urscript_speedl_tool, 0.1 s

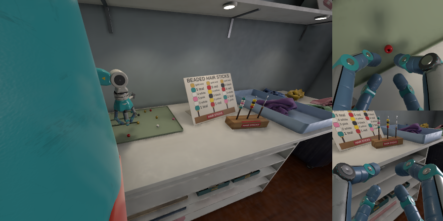R 222 260 14, 44 1 90, 64 70 -31, 30, tips 0 -22 123, 22 0 123, 0 21 123, -22 0 123. L -199 312 468, 0 100 0, 88 0 47, 26, tips 0 20 123, 20 0 123, 0 -20 123, -19 0 123. Base. Head 58 28. Camera 407, 0 47 88, 100 0 0

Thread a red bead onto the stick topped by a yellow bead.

speedl(in_tool([0.000, 0.000, 0.000, 0.00, 0.00, 0.00]), a=5) # right
rq_move(196) # right
set_thumb([0.000, 0.000, 0.000]) # right
set_index([0.000, 0.000, 0.000]) # right
set_middle([0.000, 0.000, 0.000]) # right
set_ring([0.000, 0.000, 0.000]) # right
speedl(in_tool([-0.012, -0.009, 0.079, 0.00, 0.00, 0.00]), a=5) # left
rq_move(203) # left
set_thumb([0.000, 0.000, 0.000]) # left
set_index([0.000, 0.000, 0.000]) # left
set_middle([0.000, 0.000, 0.000]) # left
set_ring([0.000, 0.000, 0.000]) # left
set_base([0.000, 0.000, 0.00])
set_head([0.00, 0.00])
